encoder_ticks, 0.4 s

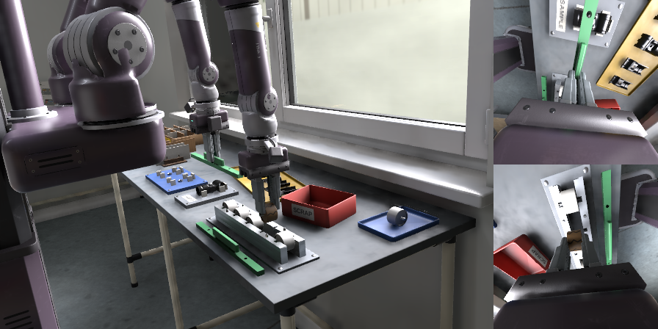R joints -16 28 50 96 1 5 -72, 351 -105 98, 1 0 -100, -100 5 0, 25. L joints 3 29 33 110 0 9 -92, 367 203 146, 0 0 -100, 100 1 0, 7. Torso joints 775. Base. Camera -75 -867 434, 44 86 -27, 87 -47 -10
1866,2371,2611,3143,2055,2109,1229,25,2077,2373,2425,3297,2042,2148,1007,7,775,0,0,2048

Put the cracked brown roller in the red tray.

1854,2468,2495,2992,2047,2288,1537,14,2076,2373,2424,3297,2041,2148,1009,0,775,0,0,2048
